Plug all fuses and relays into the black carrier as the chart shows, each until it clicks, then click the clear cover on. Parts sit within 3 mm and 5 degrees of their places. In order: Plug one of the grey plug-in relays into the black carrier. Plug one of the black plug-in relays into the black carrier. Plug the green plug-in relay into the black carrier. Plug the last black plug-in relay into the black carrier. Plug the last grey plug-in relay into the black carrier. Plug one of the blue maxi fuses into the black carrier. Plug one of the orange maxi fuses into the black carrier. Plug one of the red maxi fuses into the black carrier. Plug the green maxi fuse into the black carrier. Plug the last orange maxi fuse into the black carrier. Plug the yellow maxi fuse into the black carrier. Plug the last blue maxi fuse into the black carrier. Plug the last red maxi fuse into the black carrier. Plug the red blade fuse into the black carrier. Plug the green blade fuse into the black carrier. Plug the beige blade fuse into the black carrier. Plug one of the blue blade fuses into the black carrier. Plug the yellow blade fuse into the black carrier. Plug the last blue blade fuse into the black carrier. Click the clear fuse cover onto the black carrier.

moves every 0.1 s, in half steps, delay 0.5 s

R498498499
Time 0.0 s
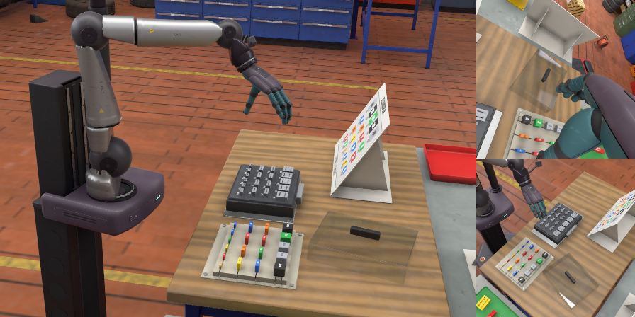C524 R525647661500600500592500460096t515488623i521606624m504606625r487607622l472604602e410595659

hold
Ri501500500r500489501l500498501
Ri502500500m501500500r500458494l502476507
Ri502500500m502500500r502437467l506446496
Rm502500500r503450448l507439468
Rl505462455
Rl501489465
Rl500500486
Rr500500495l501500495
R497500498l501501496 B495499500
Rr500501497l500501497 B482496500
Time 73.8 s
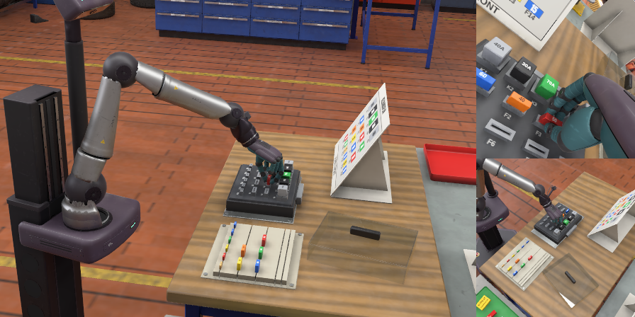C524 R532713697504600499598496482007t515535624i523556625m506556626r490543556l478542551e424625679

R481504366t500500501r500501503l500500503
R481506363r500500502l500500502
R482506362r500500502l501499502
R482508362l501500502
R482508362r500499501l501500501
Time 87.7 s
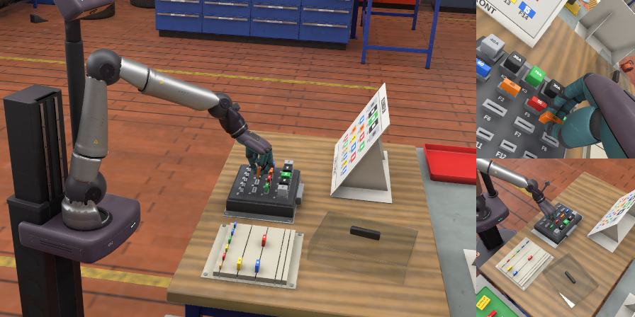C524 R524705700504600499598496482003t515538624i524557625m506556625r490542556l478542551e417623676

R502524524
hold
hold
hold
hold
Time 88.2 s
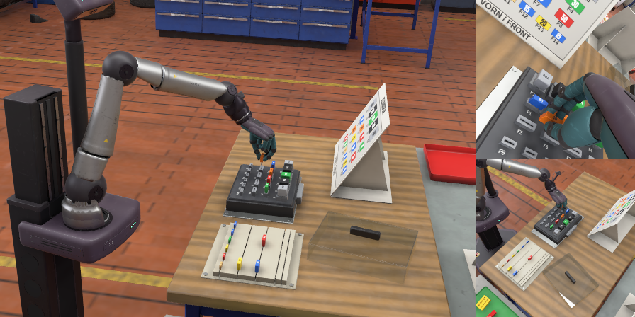C524 R527707724504600499598496481003t515538624i524557625m506556625r490542556l478542551e425627686

R495500497499498497500
R494502499500496493500
R494504499
R496506500499498495500
R497508498t502525489r500501500
R497510498
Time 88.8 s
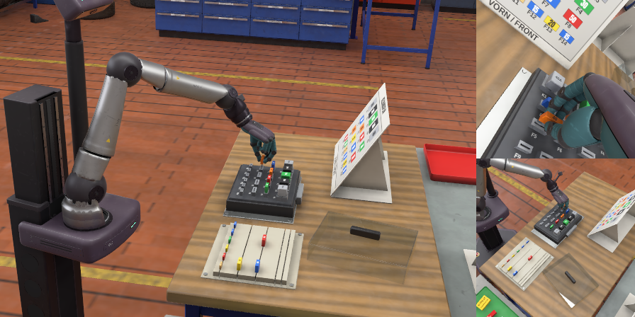C524 R528710726504600499598496482003t515538624i524557625m506556625r490542556l478542551e425628687

R497518498
R497524498
R495534497
R493538496
hold
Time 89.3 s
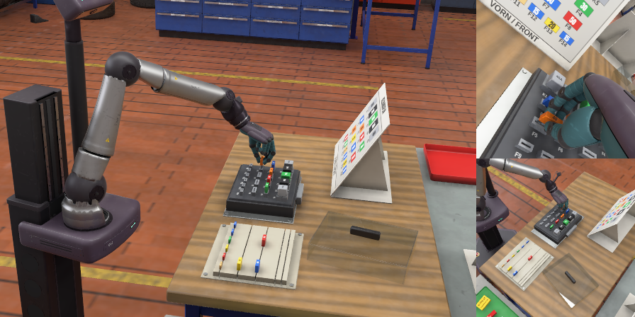C524 R527711726508600498598492483003t515538624i524557625m505556625r490543556l478542551e424627688

hold
R497512498t503526488
R499506497
R499504497
hold
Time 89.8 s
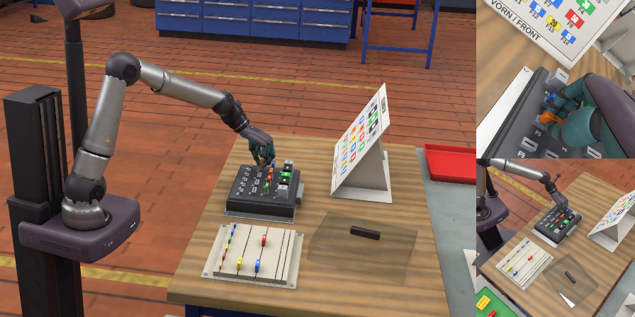C524 R527714726509600499598491483003t515539624i524557625m505557625r490543556l478542551e425628689

hold
hold
R498504499t501513495i499494498m500494497
R498498499t500501500i500499500m500499500
R498480499t500498500i500502500m500502500
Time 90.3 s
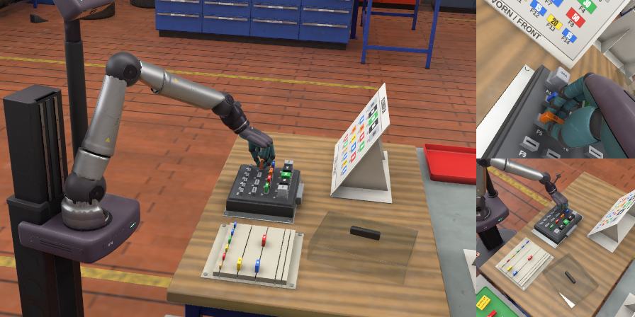C524 R527714726508600498598492483003t515539624i524557625m505557625r490543556l478542551e425628689

R497460494t500496500i500504500m500504500
R495446474t500491499i500508499m500508499r500499502l500499501
R489444447t500491500i500507500m500507500r500500504l501497503
R484462412t500494500i500504500r500499503l500499504
R480480384t500498500m501501500r500498506l500499503
R478496364501502503500l501499506
R477502357r500500503
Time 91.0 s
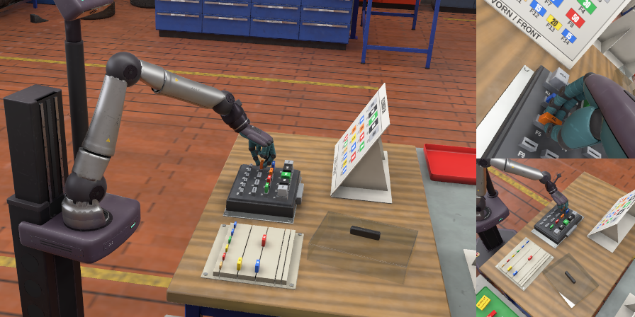C524 R527711725508600498598492483010t515535624i524560625m506560625r490543556l478542551e424627687

R476504356r500500502
R476504356r500500502
R474504355
R475506353
R475506353r500500501
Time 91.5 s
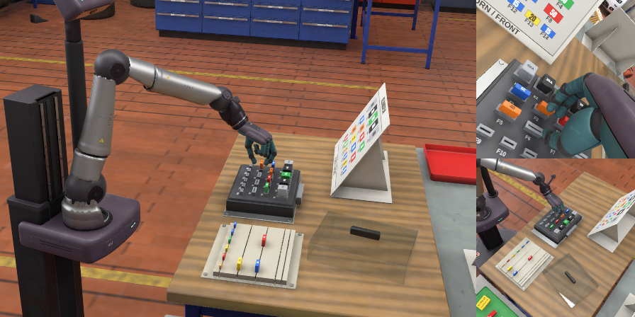C524 R525705707507600498598493483023t515528624i524565625m506565625r490540563l479539557e416623676

R475504353
R477504354
R475504353499500502500
R475504353
R475504353
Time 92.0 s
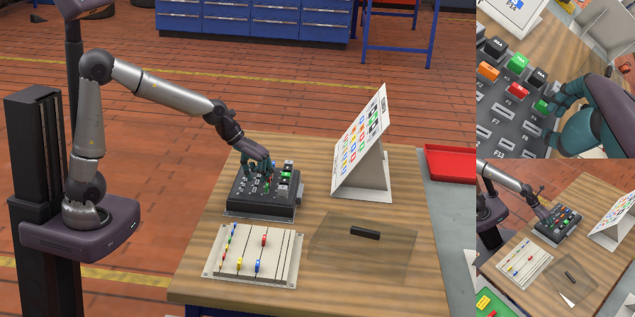C524 R520707678506600499598493482023t515528624i524565625m507565625r490540565l479539559e409620667

R475504353500500500500
R477506354
R477506354500500500500
R477506354
R475510353
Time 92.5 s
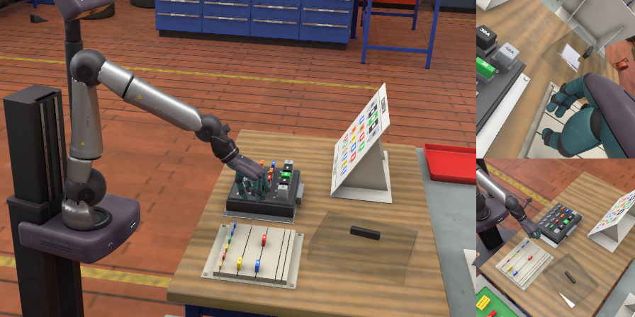C524 R516708650505600499598494482023t515528624i524565625m507565625r490540566l479539559e406620663

R476518356500500500500
R477542370
R480562388499502502500e566518455
R486574422
R491570453
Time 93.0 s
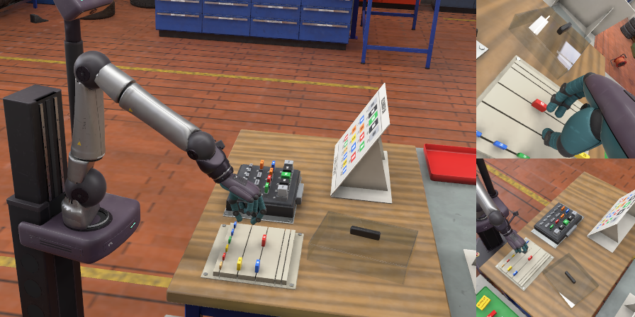C524 R512709621505600499598495482023t515528624i524565625m507565625r490540566l479539559e412621660

R494550478
hold
hold
hold
hold
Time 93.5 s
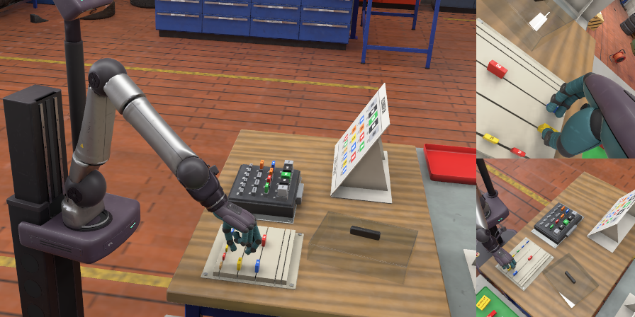C524 R508719599504600499598496482023t515528624i524565625m507565625r490540566l479539559e423624651

hold
Rt500504500i500496500m500496500
R497500501
Ri500495500m500495500
Rt500503500i500495500m500495500
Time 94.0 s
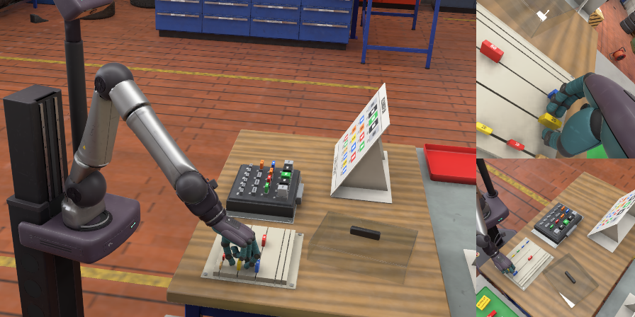C524 R508724597504600499598496481023t515528624i524565625m507565625r490540566l479539559e425624650

R497498501t500503500i500495500m500495500
Rt500503500i500495500m500495500
Rt500503500i500495500m500495500
Rt500503500i500495500m500495500
Rt500504499i499498499m499498499
Rt501514495i498494497m499494496r500500498l500501498
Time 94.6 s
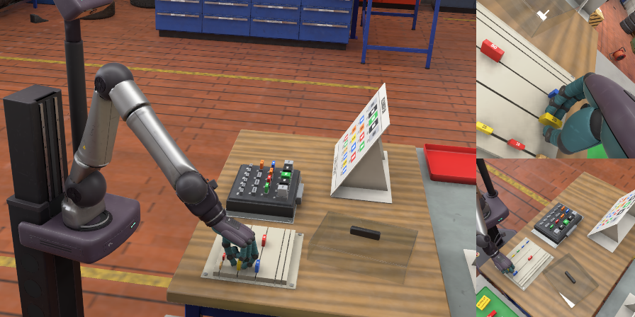C524 R508724597504600499598496481010t515533624i524558625m507558625r490540566l479539559e425624650

Rt503524490i497490495m499490494r500500497l501500497
Rt503525489i498488494m499488493l501500497
R497488501i498487495m499487494r500500497l501500497
R497466501r500500497
R500444516l500500498
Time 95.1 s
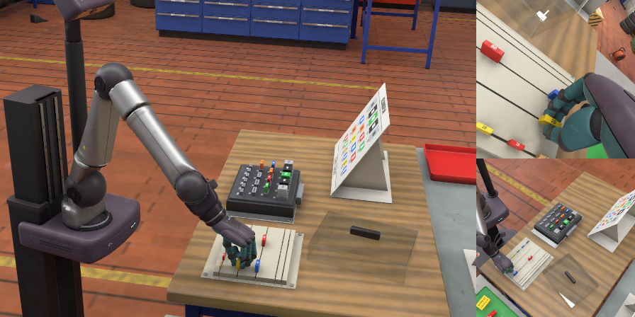C524 R508724597504600499598496481005t515535624i523555625m506555625r490540566l479539559e425624650

R504428540i496487494m499487493r500500497l500500498
R509430575
R516448607r500501497l500501498
R519468629
R519482641
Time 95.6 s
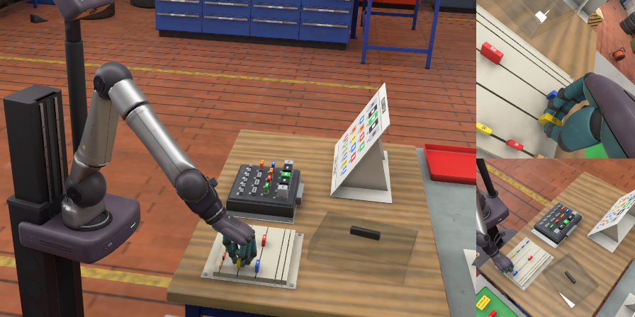C524 R508720598504600499598496481003t515537623i525554625m507555625r490540561l479539555e423624651

R521488647t503524490i498488495r500501498l500501499
R520490648
R521490649
R521492649r499502499l500501499
R520492648
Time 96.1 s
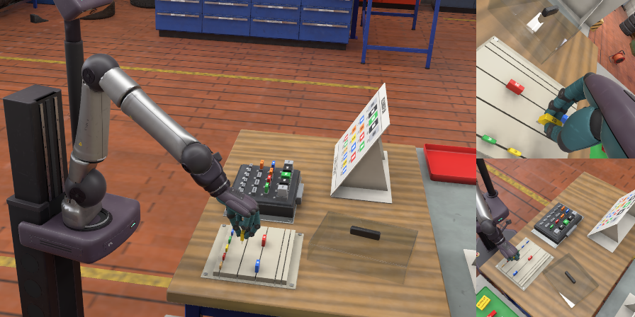C524 R511711617504600499598496481003t515536623i523554625m509555625r490541558l479540552e413621660

R520492648
R520490648
R521490649
R521492649t503524490m496486492
R521492649
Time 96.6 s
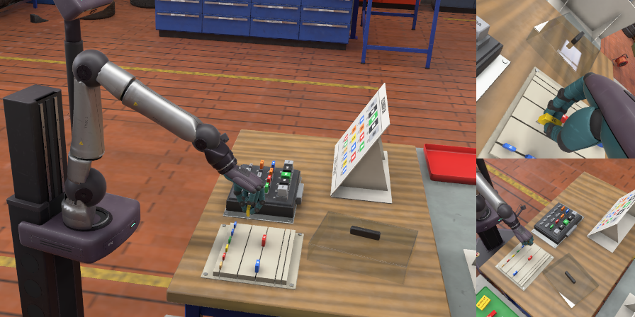C524 R515709647504600498598496481003t516536623i524554625m509555625r490543556l478542551e408620664

R520492648
R520492648m500487493
R521492647e536514554
R520492644e537518559
R517498626e534518557
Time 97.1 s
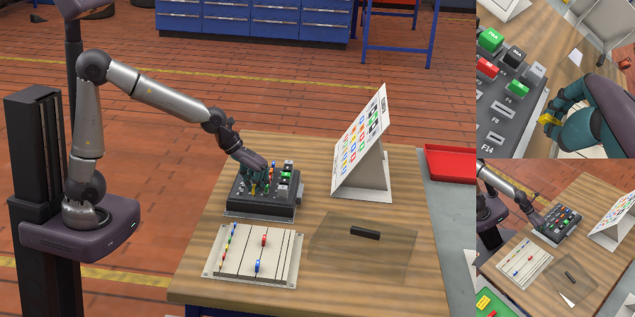C524 R520708676504600498598496481003t515536623i524554625m505554625r490543556l478542551e410621668

R510510597
R506518561
hold
hold
hold
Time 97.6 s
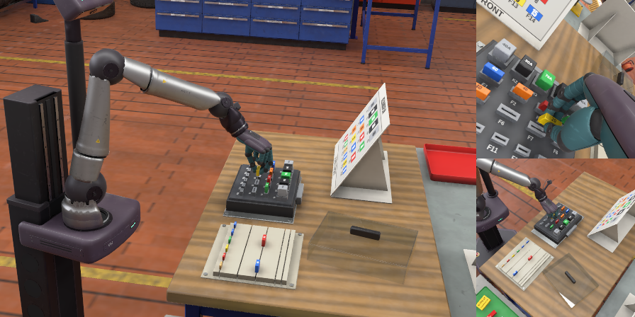C524 R524707704504600499598496481003t516536624i524554625m509554625r490543556l478542551e418623678

hold
hold
R498500499
R498502499
R498504499
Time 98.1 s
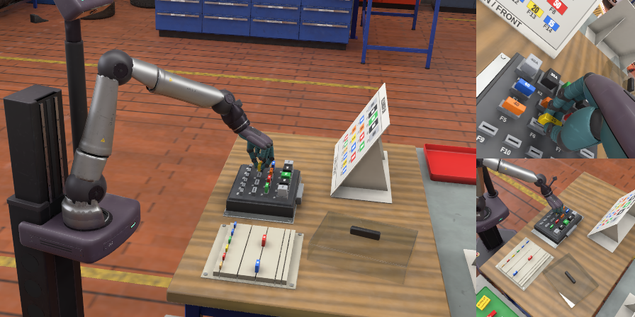C524 R525709712504600499598496481003t516536624i524554625m509554625r490543556l478542551e420625682

R498506499
R498508499
R498510499
R497516498
R495524497
R494534499
R494538499
